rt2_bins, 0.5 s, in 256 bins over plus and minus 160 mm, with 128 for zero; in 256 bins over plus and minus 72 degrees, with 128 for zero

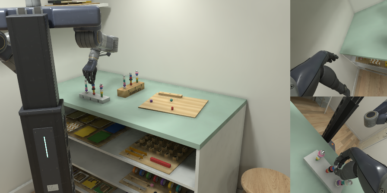R 526 -198 122, 0 0 -100, -87 49 0, 6, tips 14 37 125, 25 59 126, 7 57 125, -10 40 60, -21 40 54. L 496 183 245, 0 0 -100, -100 0 0, 96, tips 15 12 123, 21 -106 124, 4 -106 125, -13 -107 122, -28 -104 102. Base. Camera -1255 -245 683, 92 -15 -36, -17 -98 -2

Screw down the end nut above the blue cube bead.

0 128 125 127 128 127 24 255 129 130 127 128 127 127 128 126 127 128 129 126 127 128 126 128 127 128 128 128 128 0 128 128 128 128 128 128 128 128 128 128 128 128 128 128 128 128 128 128
